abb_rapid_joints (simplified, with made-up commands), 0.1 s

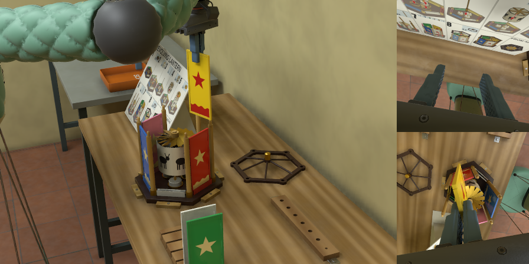R joints 106 56 -100 119 -81 89 -52, 666 -249 424, 0 0 -100, -91 -41 0, 4. L joints 84 57 -93 127 -97 86 -110, 607 223 272, 0 0 -100, 0 -100 0, 50. Torso joints 772. Base. Camera 192 -1670 920, 28 86 -43, 94 -33 -4
T_ROB_R: MoveAbsJ [105.6,56.4,-99.7,119.5,-81.3,88.6,-51.8], v10, fine, tool0;
T_ROB_R: g_MoveTo 3.8;
T_ROB_L: MoveAbsJ [84.1,57.4,-92.7,126.9,-97.4,85.7,-110.4], v10, fine, tool0;
T_ROB_L: g_MoveTo 50.3;
Set_torso [771.6];
Set_base [0.0,0.0,0.0];

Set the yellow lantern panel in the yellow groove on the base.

T_ROB_R: MoveAbsJ [105.8,51.2,-99.3,116.7,-80.1,88.3,-40.0], v300, fine, tool0;
T_ROB_R: g_MoveTo 0.0;
